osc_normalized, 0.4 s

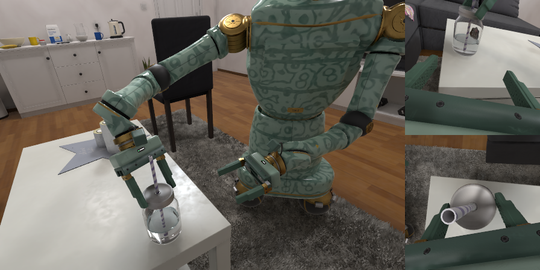R 700 -372 598, 23 43 -87, 88 -48 0, 72. L 583 -216 543, 50 -84 -19, -86 -51 0, 110. Camera 1059 -163 944, -86 -22 -46, -21 97 -6

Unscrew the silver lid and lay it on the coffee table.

[-0.189, 0.221, 0.010, 0.000, 0.000, 0.000, -0.11, 0.000, 0.000, 0.000, 0.000, 0.000, 0.000, -1.00]
